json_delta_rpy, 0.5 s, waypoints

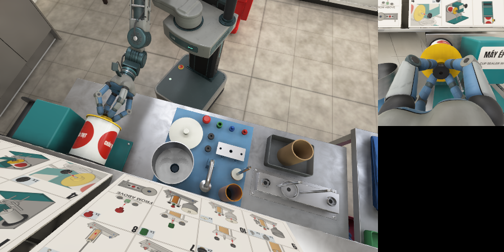R 707 113 235, 94 33 0, 23 -66 -71, 31, tips 0 -25 156, 25 0 157, 0 25 156, -25 0 156. Base. Camera 783 501 850, -31 -20 -93, -58 82 2

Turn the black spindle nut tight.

{"arm": {"position": {"x": -1.1, "y": -0.8, "z": -0.2}, "rotation": {"roll": 22.7, "pitch": 7.7, "yaw": 1.5}, "grip": 0.10, "thumb": {"thumb_x": 0.0, "thumb_y": 28.2, "thumb_z": -16.6}, "index": {"index_x": -42.4, "index_y": -0.5, "index_z": -31.4}, "middle": {"middle_x": 0.5, "middle_y": -41.0, "middle_z": -30.5}, "ring": {"ring_x": 41.0, "ring_y": -1.0, "ring_z": -30.0}}, "base": {"forward": -0.2, "left": 0.0, "turn_left": 0.0}}
